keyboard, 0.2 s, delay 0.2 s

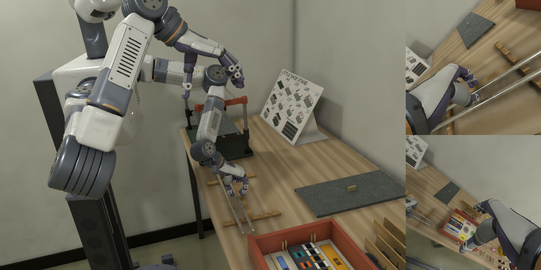R -6 218 713, 6 100 3, 97 -6 24, 96, tips 15 -12 123, 21 106 124, 4 106 125, -13 107 122, -28 104 102. L 45 738 1039, 0 100 0, -98 1 -18, 20, tips 15 -29 125, 24 -64 125, 6 -64 125, -10 -40 66, -22 -39 60. Base. Camera 1572, -5 42 90, 99 11 0

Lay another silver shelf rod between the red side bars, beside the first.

-
